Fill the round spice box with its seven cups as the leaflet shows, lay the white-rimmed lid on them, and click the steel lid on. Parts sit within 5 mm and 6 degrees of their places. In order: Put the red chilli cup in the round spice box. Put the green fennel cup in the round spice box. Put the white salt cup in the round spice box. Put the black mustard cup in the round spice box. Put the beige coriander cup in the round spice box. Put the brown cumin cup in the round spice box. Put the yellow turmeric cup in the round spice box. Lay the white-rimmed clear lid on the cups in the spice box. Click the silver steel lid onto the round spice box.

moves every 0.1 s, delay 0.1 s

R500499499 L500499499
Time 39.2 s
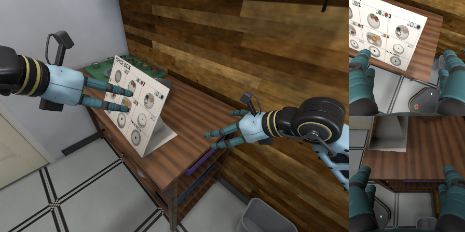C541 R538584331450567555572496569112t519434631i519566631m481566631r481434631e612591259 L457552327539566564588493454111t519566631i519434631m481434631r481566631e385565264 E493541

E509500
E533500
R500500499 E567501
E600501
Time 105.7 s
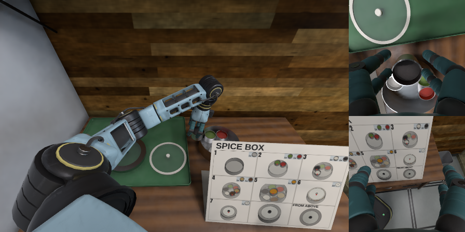C542 R603584262512567573599496487112t519434631i519566631m481566631r481434631e593591159 L526625365482598501512501599049t519533631i519467631m481466631r481534631e468587333 E545542

L527506495501488499500e525494499
hold
L503502498501496499500r500486498
Lm500514498
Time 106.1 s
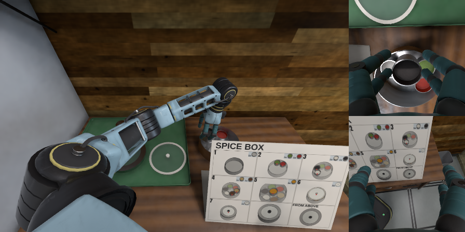C542 R603584262512567573599496487112t519434631i519566631m481566631r481434631e593591159 L533626364482598500501500600049t519533631i519467631m481466631r481534631e474585333 E545542

hold
Lr500485498
Lm500514497
Lm500515497
L498499500
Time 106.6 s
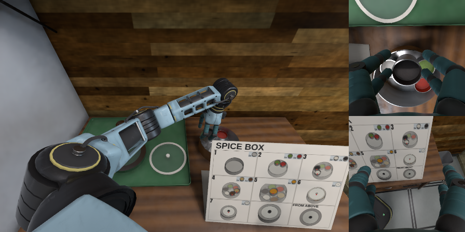C542 R603584262512567573599496487112t519434631i519566631m481566631r481434631e593591159 L534626364482598501501500600049t519533631i519467631m481466631r481534631e474585332 E545542

L497499501
Lm500515497r500484497
hold
hold
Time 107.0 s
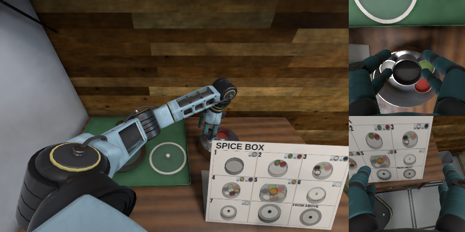C542 R603584262512567573599496487112t519434631i519566631m481566631r481434631e593591159 L533626364482598500501500600049t519533631i519467631m481466631r481534631e474585333 E545542

L499510499m500516497r500483497e500499501
L499520499e498499501
L499527499e497498502
L498527499e496498502
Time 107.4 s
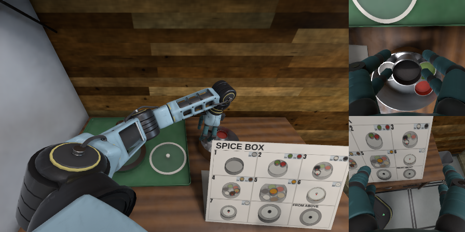C542 R603584262512567573599496487112t519434631i519566631m481566631r481434631e593591159 L533632364482598500501500600049t519533631i519467631m481466631r481534631e473585333 E545542

L498528500r500482496
L498528499m500517497
L498526499
L499521499r500482496
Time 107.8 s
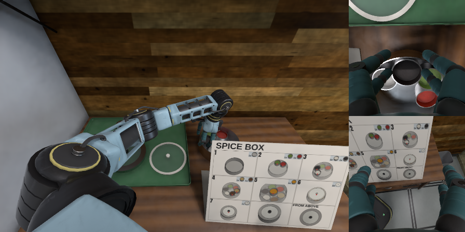C542 R603584262512567573599496487112t519434631i519566631m481566631r481434631e593591159 L533641364482598500500500600049t519533631i519467631m481466631r481534631e473586332 E545542

L499514499m500517496
Lm500518496
Lr500481496
hold
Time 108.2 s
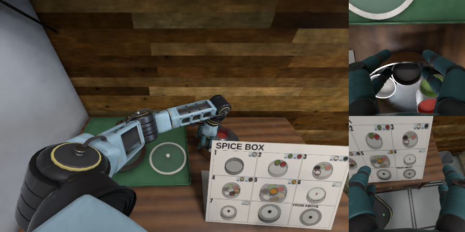C542 R603584262512567573599496487112t519434631i519566631m481566631r481434631e593591159 L533645364482598500501500600049t519533631i519467631m481466631r481534631e473587332 E545542

hold
Lm500519496
Lt500506500i500494500m500513497r500487497
Lt500507500m500511498r500488498
L499500500i500494500m500510498r500489498
Lm500509498r500490498
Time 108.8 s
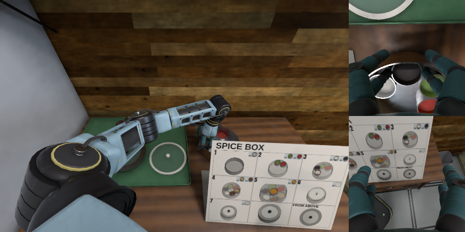C542 R603584262512567573599496487112t519434631i519566631m481566631r481434631e593591159 L533645364482598500501500600060t519539631i519462631m481466631r481534631e473587332 E545542

L498500499m500508499r500491498
L497500499m500508499r500493499
L496500499m500507499r500494499
Lm500506499r500494499
Lm500505500r500495500
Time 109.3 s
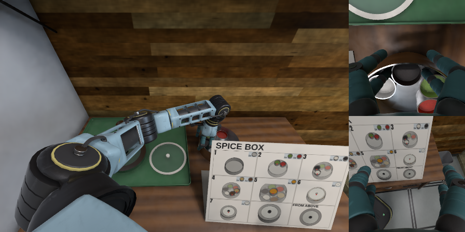C542 R603584262512567573599496487112t519434631i519566631m481566631r481434631e593591159 L532645364483598501501500600062t519539631i519461631m481465631r481534631e472587332 E545542

Lm500504500r500496500
Lr500497500
Lm500503500r500498500
Lm500502500r500499500
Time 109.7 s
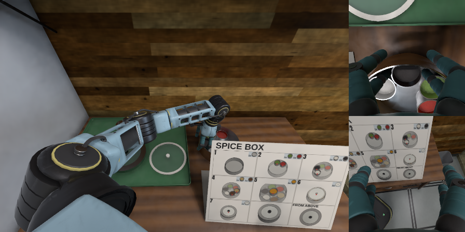C542 R603584262512567573599496487112t519434631i519566631m481566631r481434631e593591159 L532645364483598500501500600062t519539631i519461631m481465631r481535631e472587332 E545542

Lm500501500r500500499
Lm500500501r500501500
Lm500499500r500501500
Lm500499500r500502500
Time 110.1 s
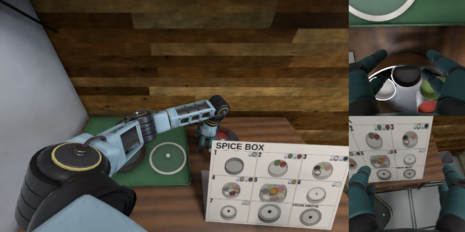C542 R603584262512567573599496487112t519434631i519566631m481566631r481434631e593591159 L532645364482598500501500600062t519539631i519461631m481464631r481536631e472587332 E545542

Lm500498500r500503500
Lm500497500
Lm500497500
hold
L499499500
L499488500
L499474500
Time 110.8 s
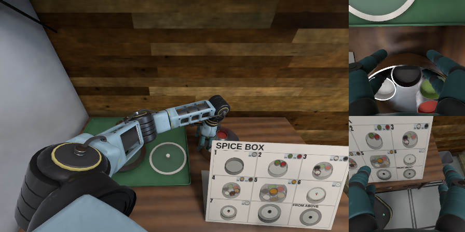C542 R603584262512567573599496487112t519434631i519566631m481566631r481434631e593591159 L532644364483598500501500600062t519539631i519461631m481461631r481539631e472587332 E545542

L497456500500504500500
L494442501500510499500e491477513
L483438502500516499500e479466518
L470441504499521499500e465461518
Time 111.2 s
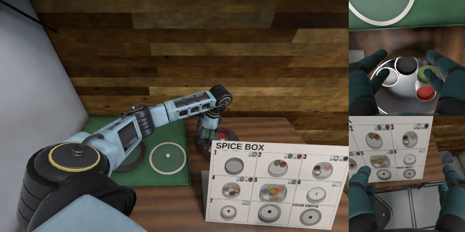C542 R603584262512567573599496487112t519434631i519566631m481566631r481434631e593591159 L530628365484599503509499600062t519539631i519461631m481461631r481539631e468581336 E545542

L454454505499523500500e451462514
L441467505498523500500
L432481505498521500500
L428490505498518500500
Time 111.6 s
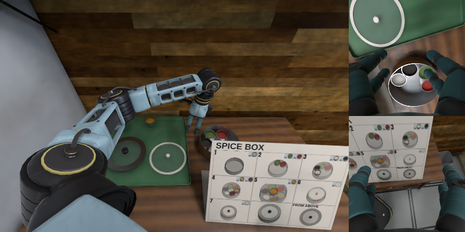C542 R603584262512567573599496487112t519434631i519566631m481566631r481434631e593591159 L514616367486599506534499594062t519539631i519461631m481461631r481539631e450570339 E545542

L428498506499517500500
L430504505499518500500
L444508504499517500500
L463509503499515500500
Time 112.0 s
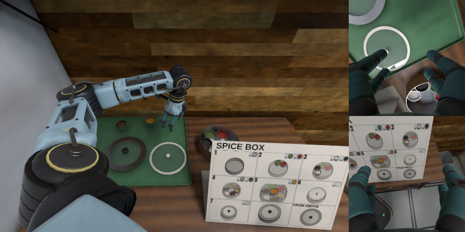C542 R604584262512567573599496487112t519434631i519566631m481566631r481434631e594591159 L492616369488599508552499585062t519539631i519461631m481461631r481539631e429563333 E545542

L481507501499510500500
hold
hold
hold
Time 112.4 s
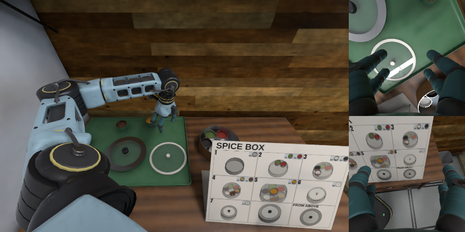C542 R604584262512567573599496487112t519434631i519566631m481566631r481434631e594591159 L488618369489599508559500581062t519539631i519461631m481461631r481539631e425561331 E545542

hold
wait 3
L501499499
hold
hold
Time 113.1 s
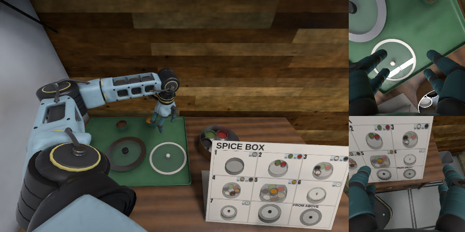C542 R604584262512567573599496487112t519434631i519566631m481566631r481434631e594591159 L488618369489599508559500581062t519539631i519461631m481461631r481539631e425561331 E545542

hold
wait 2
Le501509499
Le502514499
Le502520498
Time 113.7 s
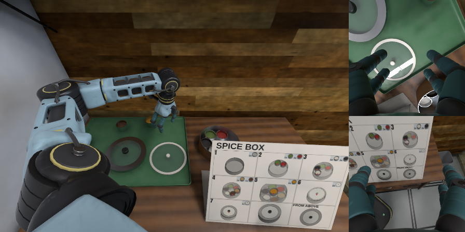C542 R604584262512567573599496487112t519434631i519566631m481566631r481434631e594591159 L488618369489599509559500581062t519539631i519461631m481461631r481539631e425563331 E545542

Le503523497
Le504528496
L499500499500500500500e507533495
Le510539493
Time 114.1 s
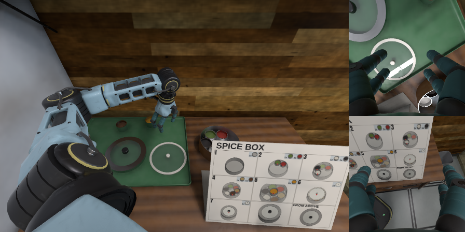C542 R604584262512567573599496487112t519434631i519566631m481566631r481434631e594591159 L488618369489599508559500581062t519539631i519461631m481461631r481539631e426571330 E545542

Le512539492
hold
hold
hold
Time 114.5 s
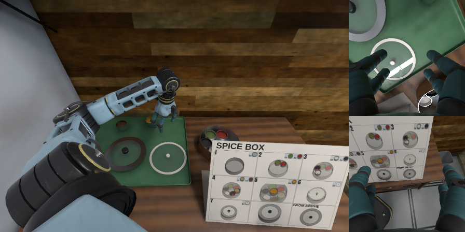C542 R604584262512567573599496487112t519434631i519566631m481566631r481434631e594591159 L488618369489599508559500581062t519539631i519461631m481461631r481539631e429580328 E545542

hold
hold
L486500500500505500500t500503500i500497500m500497500r500503501
L472501502500510499500
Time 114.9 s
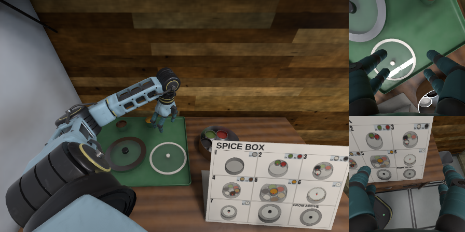C542 R604584262512567573599496487112t519434631i519566631m481566631r481434631e594591159 L487618369489599508560500580063t519540631i519460631m481461631r481539631e428580328 E545542

L460501503499513499500t500502500i500498500r500503500
L459500503499515499500e464466485
L461500502499516500500e473489481
L457501503500519500500
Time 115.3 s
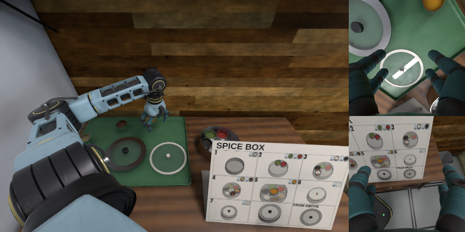C542 R604584262512567573599496487112t519434631i519566631m481566631r481434631e594591159 L475619371492599509572500569067t519542631i519458631m481458631r481542631e417571323 E545542

L446501504500521500500
L435502505499523500500
L428502504499524501500
L427503504499525501500
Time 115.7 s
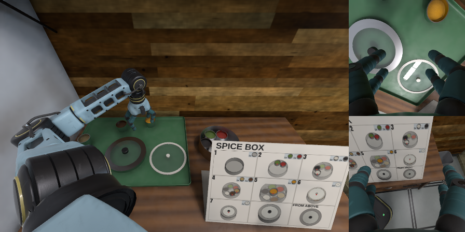C542 R604584262512567573599496487112t519434631i519566631m481566631r481434631e594591159 L456619373496599510587498549067t519542631i519458631m481458631r481542631e410581310 E545542

L428503504499526502500
L429504504499524502500
L429504503499522502500
L430504503499520501500
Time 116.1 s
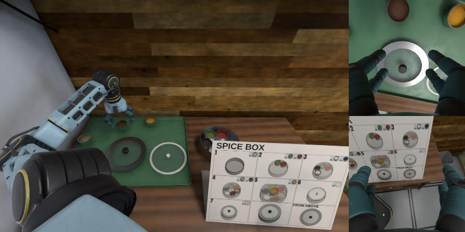C542 R604584262512567573599496487112t519434631i519566631m481566631r481434631e594591159 L434620375499600510597499523067t519542631i519458631m481458631r481542631e406584301 E545542

L430505502498519501500
L430507502498520501500
L430509502499521501500
L433512502499524501500e497496499
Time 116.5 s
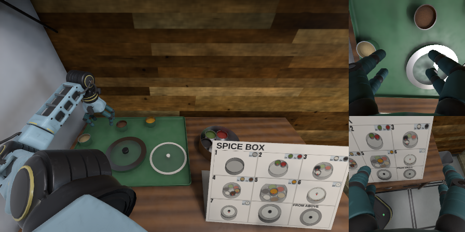C542 R604584262512567573599496487112t519434631i519566631m481566631r481434631e594591159 L411622376501600508600499500067t519542631i519458631m481458631r481542631e403582297 E545542

L436516502499528501500e499495503
L446520501498530501500
L458523499498531502500
L473523498499527502500
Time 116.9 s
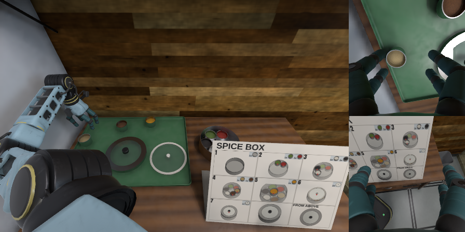C542 R604584262512567573599496487112t519434631i519566631m481566631r481434631e594591159 L392628377503600506595499468067t519542631i519458631m481458631r481542631e403580299 E545542

L486520498499522502500
L494514498500514501500
L498508498500508501500
L500503498
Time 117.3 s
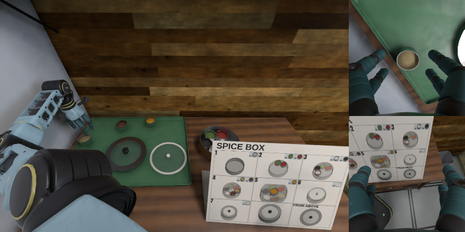C542 R604584262512567573599496487112t519434631i519566631m481566631r481434631e594591159 L389633377503600505587500450067t519542631i519458631m481458631r481542631e403579299 E545542

hold
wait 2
L500501499
L501508498
L502517498
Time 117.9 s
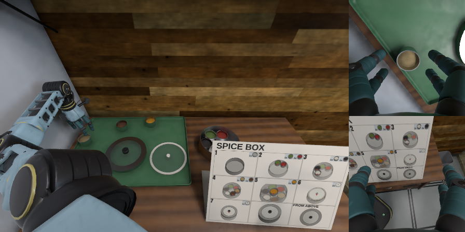C542 R604584262512567573599496487112t519434631i519566631m481566631r481434631e594591159 L389634377502600504586500449067t519542631i519458631m481458631r481542631e403580299 E545542

L502524497
L501525498
L501523498
L501519498
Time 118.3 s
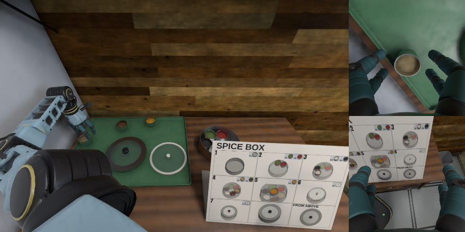C542 R604584262512567573599496487112t519434631i519566631m481566631r481434631e594591159 L389642376502600504586500449067t519542631i519458631m481458631r481542631e404581299 E545542

L500513498
hold
hold
hold
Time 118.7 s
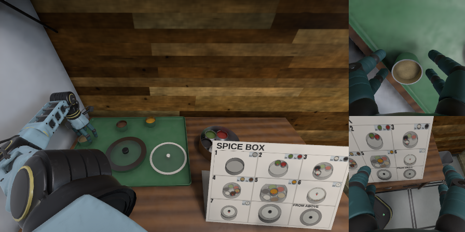C542 R604584262512567573599496487112t519434631i519566631m481566631r481434631e594591159 L389646376502600504586500449067t519542631i519458631m481458631r481542631e405582300 E545542

hold
Lt500494500i500505500m500506500r500494500
L500500499t500498500i500503500m500504500r500496500
Lt500489499i500518498m500518498r500482498
Lt500495500i500505500m500505500r500495500
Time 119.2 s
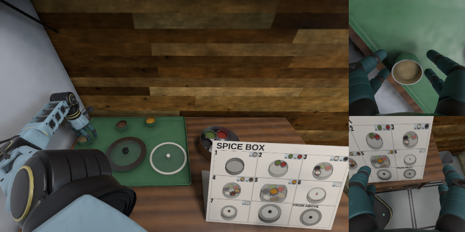C542 R604584262512567573599496487112t519434631i519566631m481566631r481434631e594591159 L389646376502600504586500449061t519538631i519461631m481462631r481538631e405582300 E545542

Lt500495500i500505500m500505500r500495500
Lt500497500i500505500m500507500r500493500
Lt500486497i500522494m500523495r500477495
Lt500477493i500535486m500537487r500463487
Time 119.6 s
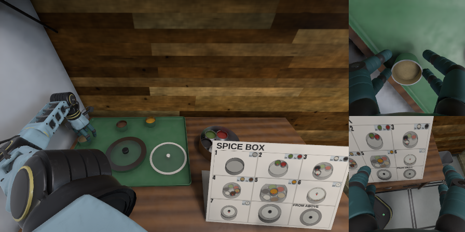C542 R604584262512567573599496487112t519434631i519566631m481566631r481434631e594591159 L389646376502600504586500449044t519531631i519471631m481466631r481535631e405582300 E545542

Lt500479493i500532486m500539485r500461486
Lt500509503i500484504m500504500r500496500
Lm500504500r500495500
Lm500505500
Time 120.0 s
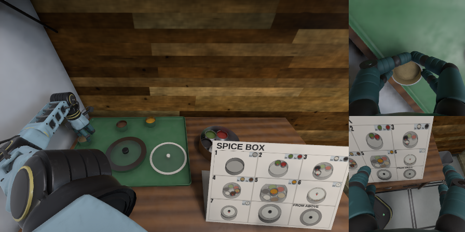C542 R604584262512567573599496487112t519434631i519566631m481566631r481434631e594591159 L389646376502600504586500449012t519519628i519490625m481466631r481534631e405582300 E545542

Lm500507500r500493500
Lt500502500m500508499r500492500
Lm500509499r500491500
Lm500510499r500490499
